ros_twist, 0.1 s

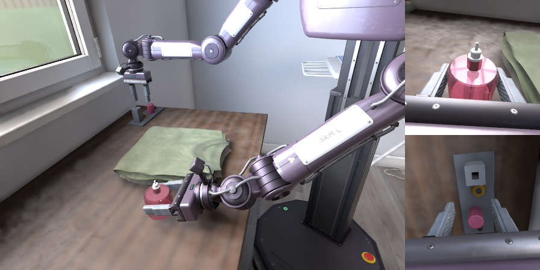R 332 -714 100, 0 0 -100, 47 -88 0, 54. L 591 -202 41, 52 -82 -25, -84 -54 0, 67. Base. Camera 772 209 449, -56 -67 -49, -74 67 -7

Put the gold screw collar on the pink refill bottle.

right_twist: {linear: {x: 0.003, y: -0.003, z: -0.099}, angular: {x: 0.00, y: 0.00, z: 0.00}}
right_gripper: {position: 0.054}
left_twist: {linear: {x: 0.000, y: 0.000, z: 0.000}, angular: {x: 0.00, y: 0.00, z: 0.00}}
left_gripper: {position: 0.057}
cmd_vel: {linear: {x: 0.000, y: 0.000}, angular: {z: 0.00}}
